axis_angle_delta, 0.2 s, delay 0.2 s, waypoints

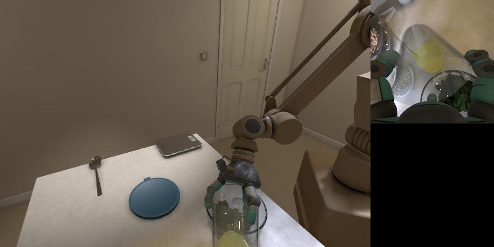R 445 360 160, 4 70 -71, 54 -61 -58, 116, tips 0 -66 120, 57 33 120, -63 37 121. Camera 442 723 582, 30 -84 -45, -95 -32 -3

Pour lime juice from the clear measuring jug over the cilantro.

position: -0.1 -0.1 0.1; rotation: 0.99 0.14 0.08 0.3; gripper: 10.1; thumb: 0.1 1.9 0.0; index: -2.2 -2.0 -0.1; middle: 1.7 -1.1 0.4
